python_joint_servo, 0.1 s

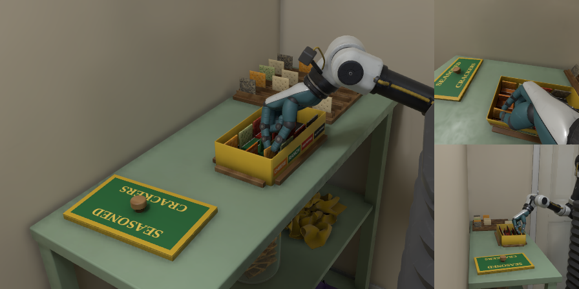R joints -8 17 123 23 -71 45, 417 -225 71, 11 53 -84, 92 -37 -11, 0, tips 15 39 124, 17 54 125, 6 45 63, -10 43 56, -22 42 51. Torso joints 428. Base. Camera 186 629 589, 33 -80 -50, -93 -35 -5
arm.servo_j([-0.146, 0.295, 2.146, 0.403, -1.236, 0.778])
arm.gripper.move(0.000)
arm.move_thumb(0.015, 0.039, 0.124)
arm.move_index(0.017, 0.054, 0.125)
arm.move_middle(0.006, 0.045, 0.063)
arm.move_ring(-0.010, 0.043, 0.056)
arm.move_little(-0.022, 0.042, 0.051)
torso.move(0.428)
base.move(0.000, 0.000, 0.000)

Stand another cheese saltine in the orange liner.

arm.servo_j([-0.141, 0.267, 2.135, 0.361, -1.248, 0.759])
arm.move_thumb(0.017, 0.049, 0.121)
arm.move_index(0.018, 0.044, 0.121)
arm.move_middle(0.006, 0.044, 0.063)
arm.move_ring(-0.011, 0.044, 0.055)
arm.move_little(-0.021, 0.041, 0.051)
